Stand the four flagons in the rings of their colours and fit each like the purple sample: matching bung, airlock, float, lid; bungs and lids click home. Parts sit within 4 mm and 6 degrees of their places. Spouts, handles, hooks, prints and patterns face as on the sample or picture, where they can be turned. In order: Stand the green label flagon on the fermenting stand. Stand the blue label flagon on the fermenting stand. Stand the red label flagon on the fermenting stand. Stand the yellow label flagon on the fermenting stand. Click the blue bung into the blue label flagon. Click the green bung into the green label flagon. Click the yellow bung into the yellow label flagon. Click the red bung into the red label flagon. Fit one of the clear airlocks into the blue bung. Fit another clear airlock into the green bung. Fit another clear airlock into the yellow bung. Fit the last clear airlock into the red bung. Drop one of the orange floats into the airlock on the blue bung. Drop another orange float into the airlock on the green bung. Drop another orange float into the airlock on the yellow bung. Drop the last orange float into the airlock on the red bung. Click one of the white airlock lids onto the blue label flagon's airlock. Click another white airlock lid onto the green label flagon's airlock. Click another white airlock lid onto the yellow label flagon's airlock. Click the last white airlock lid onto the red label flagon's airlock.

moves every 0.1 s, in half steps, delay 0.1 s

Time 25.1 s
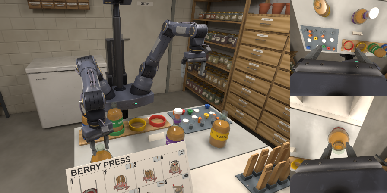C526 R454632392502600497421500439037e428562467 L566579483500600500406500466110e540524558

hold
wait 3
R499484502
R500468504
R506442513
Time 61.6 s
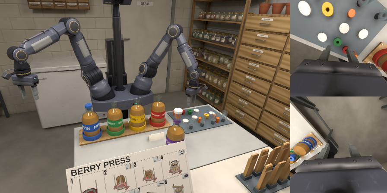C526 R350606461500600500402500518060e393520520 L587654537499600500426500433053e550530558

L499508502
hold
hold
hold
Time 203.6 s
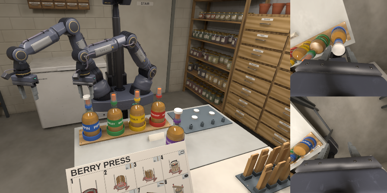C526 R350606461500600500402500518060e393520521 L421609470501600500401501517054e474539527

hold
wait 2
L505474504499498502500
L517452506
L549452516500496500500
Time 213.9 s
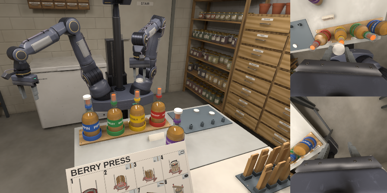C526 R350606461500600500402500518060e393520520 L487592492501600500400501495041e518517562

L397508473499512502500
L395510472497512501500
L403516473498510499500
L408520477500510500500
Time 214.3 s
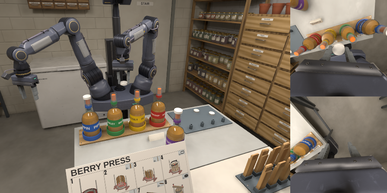C526 R350606461500600500402500518060e393520520 L467594486500600500400500503041e509518553

L436526483499508502500
L463530491
L485518499
L497506503
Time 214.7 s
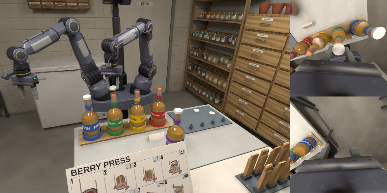C526 R350606461500600500402500518060e393520520 L455600482500600500400500507041e499521545

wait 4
L503498503
hold
L503498503
hold
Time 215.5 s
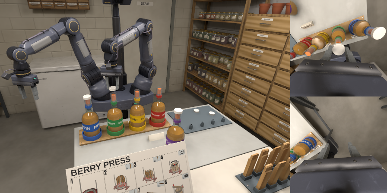C526 R350606461500600500402500518060e393520520 L455600482500600500400500507041e499521545

hold
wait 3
L501514503
L503526503
L503528503
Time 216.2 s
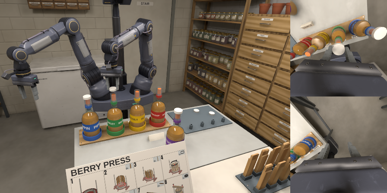C526 R350606461500600500402500518060e393520520 L455602482500600500400500507041e499522544

L501520503
L501516503
L501512503
L501506503
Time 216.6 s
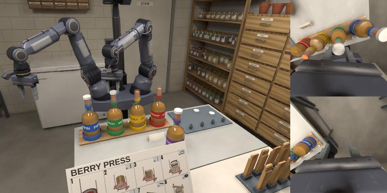C526 R350606461500600500402500518060e393520520 L455607482500600500400500507041e498522543

hold
hold
hold
L501508503500500500490
L501516503
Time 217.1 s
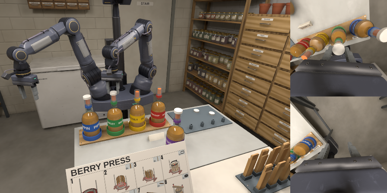C526 R350606461500600500402500518060e393520520 L455608482500600500400500507041e498522543

L501520503
L501524503
L501526503
hold
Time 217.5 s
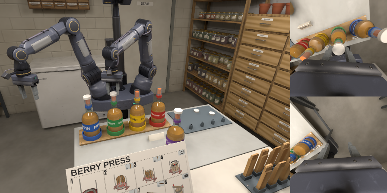C526 R350606461500600500402500518060e393520520 L455608482500600499400500507041e498522542

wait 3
L503512503
L503502503502500501513
L503500503
hold
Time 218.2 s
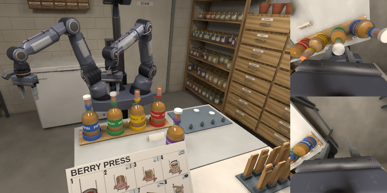C526 R350606461500600500402500518060e393520520 L455608482500600500400500507041e498523543

hold
L501498503
hold
hold
hold
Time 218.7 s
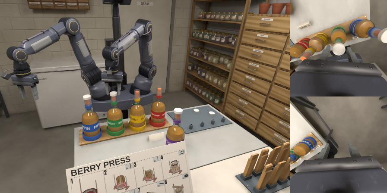C526 R350606461500600500402500518060e393520520 L455608482500600500400500507054e498522542

L505476504
L515452510
L547452524498494499500
L579464536498490499500
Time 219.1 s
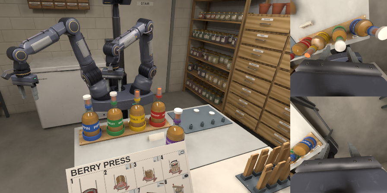C526 R350606461500600500402500518060e393520520 L458602484500600500400500507054e500521544

L599478543500488500500
L602488546502486501500
L603494549501486498500
L602496546501486498500
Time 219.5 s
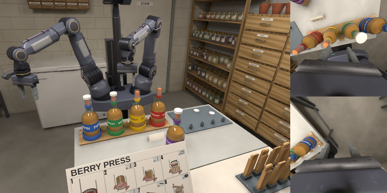C526 R350606461500600500402500518060e393520520 L478598492499600500400499497054e513518557

L602494546500486500500
L604494547500484500500
L603494549501484498500
L604496547501484498500
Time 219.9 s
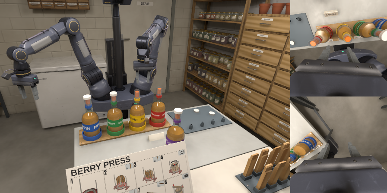C526 R350606461500600500402500518060e393520520 L503597503500600500401500484054e529518575

L600496546500482500500
L604496547500482500500
L604500547501482498500
L600506546501482498500
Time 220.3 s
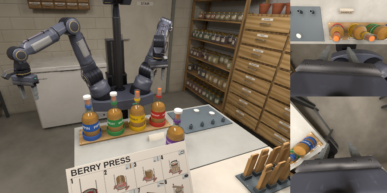C526 R350606461500600500402500518060e393520520 L523597512499600499404499473054e535521586

L597524544501482498500
L589544542500484500500e508512531
L588556539500482500500e504508518
L584562538501482498503
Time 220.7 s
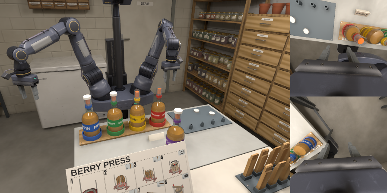C526 R350606461500600500402500518060e393520520 L543604521499600500408499461054e537524596

L580566536501484498500
L579568535501484498500
L580570536501482498500
L577568533500482500500
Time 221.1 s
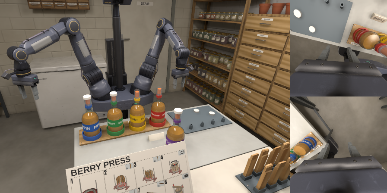C526 R350606461500600500402500518060e393520520 L560618529500600500414500449057e536523594

L581570534498484499500
L581568534499484497500
L580566536501484498500
L580568536501486498500
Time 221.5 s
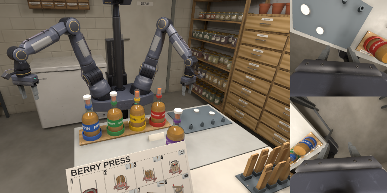C526 R350606461500600500402500518060e393520520 L580635537499600500422500438057e535521569

L579570535499486497500
L577572535498486499500
L573574533500488500500
L564574530500490500500
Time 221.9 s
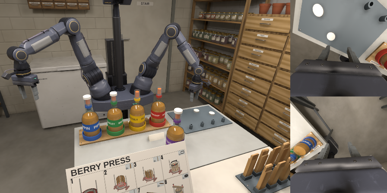C526 R350606461500600500402500518060e393520520 L595649543500600500428500431057e545527555

L542566520498492499500
L517550511
L505528504501498498500
hold
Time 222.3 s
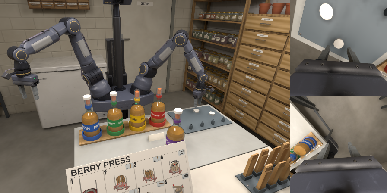C526 R350606461500600500402500518060e393520520 L602662547499600500431500428057e558538549

hold
hold
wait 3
L497498501
hold
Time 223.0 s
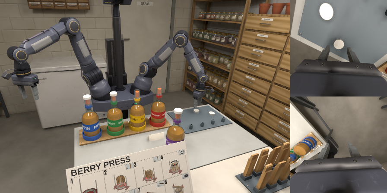C526 R350606461500600500402500518060e393520520 L602662547500600500431500427057e558539549

hold
hold
L497514501
L497530501
L499540502
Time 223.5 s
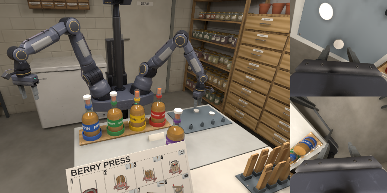C526 R350606461500600500402500518060e393520520 L602663547500600500431500427057e559539548

L499542502498500499500
L499534502
L499524502
L500512500
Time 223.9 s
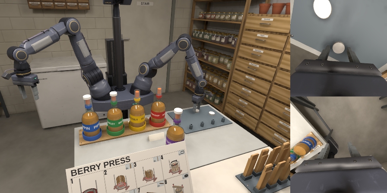C526 R350606461500600500402500518060e393520520 L602672547500600500431500427057e564544547

hold
hold
L499498502500500500479
hold
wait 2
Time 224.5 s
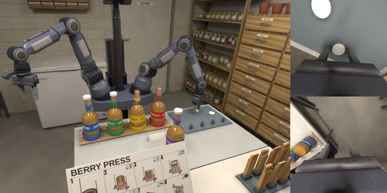C526 R350606461500600500402500518060e393520520 L602673547500600500431500427057e565546547

hold
hold
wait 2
L500498500500500500493
L500498500500500500504
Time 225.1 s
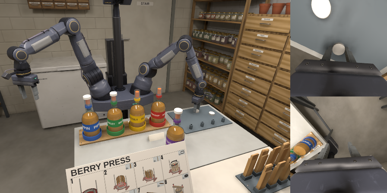C526 R350606461500600500402500518060e393520520 L602673547500600500431500427041e565546547

hold
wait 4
L494474500
L486446497500504500500
L466426487500508500500e442446506
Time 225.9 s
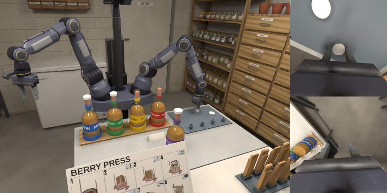C526 R350606461500600500402500518060e393520520 L601670546500600500431500428041e561541548

L447418476500510500500
L433416469500512500500
L426420468500514500500
L426422468500516500500
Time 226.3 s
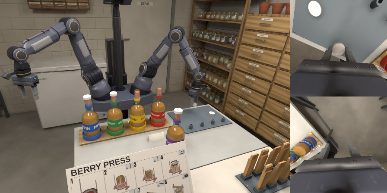C526 R350606461500600500402500518060e393520520 L592654542501600500426500433041e549531551

L424420468501516503500
L423420465501516503500
L421420465500516500500
L423422465500518500500
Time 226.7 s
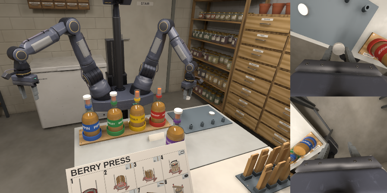C526 R350606461500600500402500518060e393520520 L576638534500600500419500442041e534521566

L425422466499518502500
L424422468501518503500
L423420467500518500500
L425424466500518500500
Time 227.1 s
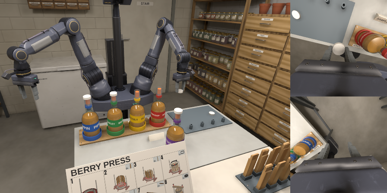C526 R350606461500600500402500518060e393520520 L557619526500600500411500454041e538524593

L420424462500518500500
L417432461501518503500
L410436460499518502500
L406448459500518500500
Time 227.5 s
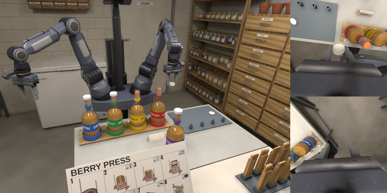C526 R350606461500600500402500518060e393520520 L542605519501600500406500465041e539525594

L405460458500518500500
L400470454499516502500
L398480454499516502500
L398492454499516502500
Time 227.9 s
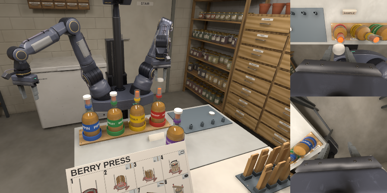C526 R350606461500600500402500518060e393520520 L519596508501600500402501478041e532520582

L398500454499514502500
L402506455499512502500e435486440
L406512459499512502500
L432520471500510500500
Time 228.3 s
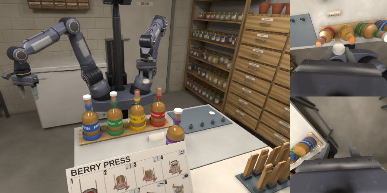C526 R350606461500600500402500518060e393520520 L500596499500600500401500488041e522517571

L458524482500506500500
L483516494
hold
L503500503497500501500
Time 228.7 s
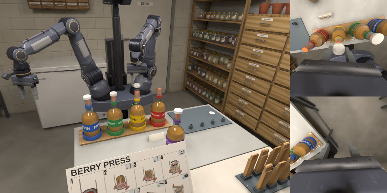C526 R350606461500600500402500518060e393520520 L489600494500600501400501492041e514517564

hold
hold
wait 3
L503500503
hold
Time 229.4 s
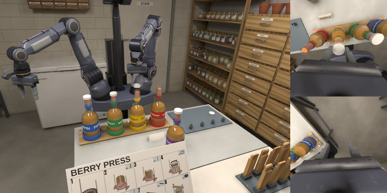C526 R350606461500600500402500518060e393520520 L489600494500600500400500493041e515517564

hold
hold
L501498503
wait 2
L500512504
L500526504
L501528503
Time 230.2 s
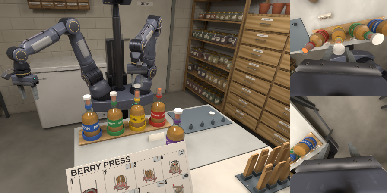C526 R350606461500600500402500518060e393520520 L489601494500600500400500493041e515517564

L501520503
L501516503
L501512503
hold
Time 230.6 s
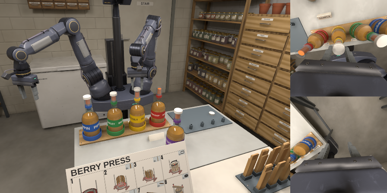C526 R350606461500600500402500518060e393520520 L489606494500600500400500492041e514517562

L500502504
hold
hold
L501506503500500500490
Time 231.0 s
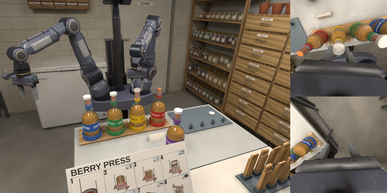C526 R350606461500600500402500518060e393520520 L489607494500600500400500493041e513517562

L501516503
L501520503
L501524503
hold
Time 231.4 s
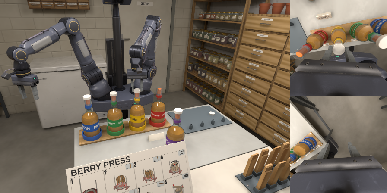C526 R350606461500600500402500518060e393520520 L489608494500600499400500493041e513517562

hold
hold
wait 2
L503512503
L503502503502500501513
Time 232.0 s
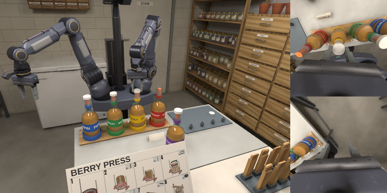C526 R350606461500600500402500518060e393520520 L489608494500600499400500493041e513517561

L503500503
hold
hold
hold
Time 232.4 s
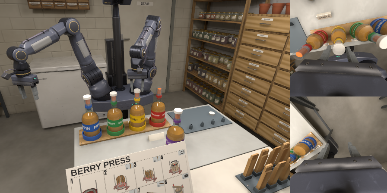C526 R350606461500600500402500518060e393521520 L489609494500600500400500493054e513517561

hold
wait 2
L503476503
L512454507
L545454517500496500500
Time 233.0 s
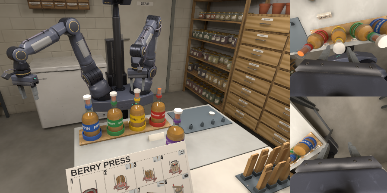C526 R350606461500600500402500518060e393520520 L490605494500600500400500493054e514517562

L578468527500490500500
L597484532500488500500
L605492534500488500500
L606498535500488500500
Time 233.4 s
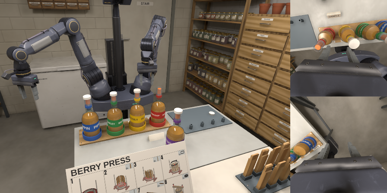C526 R350606461500600500402500518060e393520520 L507600500500600500401500486054e523517571

L603500534500488500500
L601504533501486498500
L600510535501486498500
L601516533501486498500
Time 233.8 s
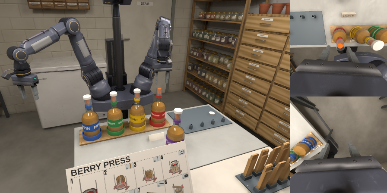C526 R350606461500600500402500518060e393520520 L529600506500600500403500476054e532520581

L599520532500484500500
L597526532500484500500
L597534532499486497500
L595540531499484497500
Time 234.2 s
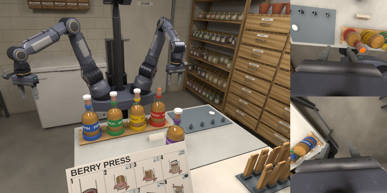C526 R350606461500600500402500518060e393520520 L550605513499600500406499465054e534521585

L593546530500484500500
L590550529500484500500e485490443
L588556528501484498500e485492426
L588556526499484497500
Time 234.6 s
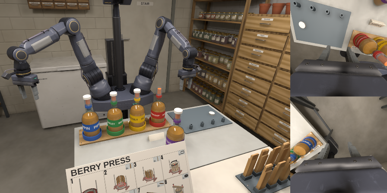C526 R350606461500600500402500518060e393520520 L570616519499600500411499454054e533520579

L586556528500484500503
L588556528500484500500
L586556528499486497500
L588556528499486497500
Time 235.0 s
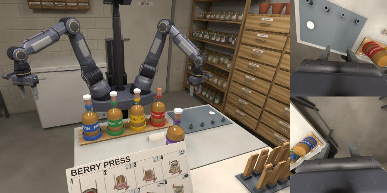C526 R350606461500600500402500518060e393520520 L591630526499600500418500443057e537523556

L587556530500486500500
L586556528500486500500
L586558528499486497500
L585556529499486497500
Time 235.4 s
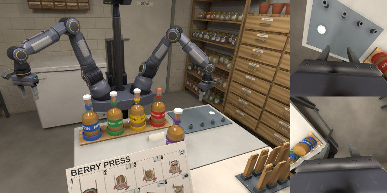C526 R350606461500600500402500518060e393520520 L607641531499600500423500436057e547531547

L585558529500488500500
L580562525500488500500
L569564521498490499500
L542556513499494497500
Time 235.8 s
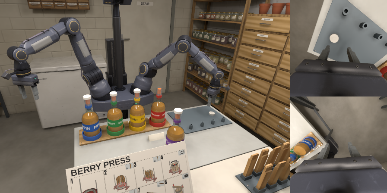C526 R350606461500600500402500518060e393520520 L625654536499600500429500429057e562546542

L519546507501496498500
L504524501
L499506502
hold
